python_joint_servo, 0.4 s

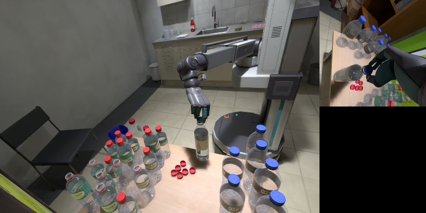R joints -71 100 244 32 -75 -75, 213 775 980, 14 19 -97, -77 64 2, 22, tips 14 28 122, 24 68 123, 6 63 122, -8 29 67, -17 31 59. Torso joints 553. Camera 60 1276 1409, 47 -70 -54, -88 -44 -20
arm.servo_j([-1.239, 1.744, 0.244, 0.557, -1.309, -1.312])
arm.gripper.move(0.022)
arm.move_thumb(0.014, 0.028, 0.122)
arm.move_index(0.024, 0.068, 0.123)
arm.move_middle(0.006, 0.063, 0.122)
arm.move_ring(-0.008, 0.029, 0.067)
arm.move_little(-0.017, 0.031, 0.059)
torso.move(0.553)

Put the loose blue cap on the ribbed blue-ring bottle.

arm.gripper.move(0.024)
arm.move_thumb(0.014, 0.027, 0.122)
arm.move_index(0.024, 0.069, 0.123)
arm.move_middle(0.006, 0.063, 0.121)
arm.move_ring(-0.009, 0.029, 0.067)
arm.move_little(-0.016, 0.031, 0.060)
